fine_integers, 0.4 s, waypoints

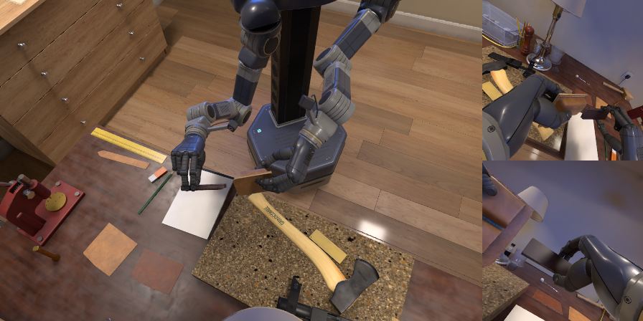R 497 -545 910, 82 -32 -47, 42 -22 88, 32, tips 15 24 124, 23 71 125, 6 72 125, -10 43 56, -22 42 51. L 555 -379 958, -23 -86 -47, -97 22 8, 16, tips 15 -30 124, 22 -61 126, 4 -61 125, -13 -60 122, -28 -58 109. Camera 907 -488 1633, -52 10 -85, 30 95 -8
49686,-54502,90984,18077,11704,7585,3240,1509,2409,12389,2299,7130,12516,617,7168,12468,-1005,4299,5599,-2182,4160,5118,55513,-37893,95804,13807,-16367,7401,1630,1545,-2966,12441,2165,-6103,12595,377,-6089,12496,-1259,-5951,12207,-2778,-5816,10941

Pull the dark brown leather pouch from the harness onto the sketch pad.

48500,-55176,88088,20854,12374,5694,1780,1724,4322,11887,2224,6247,12325,616,6273,12169,-998,4257,5592,-2128,4122,5116,55495,-37892,95832,13815,-16338,7411,170,1445,-5766,11341,2040,-4441,11963,403,-5651,12292,-1159,-5451,12007,-2725,-5588,10855
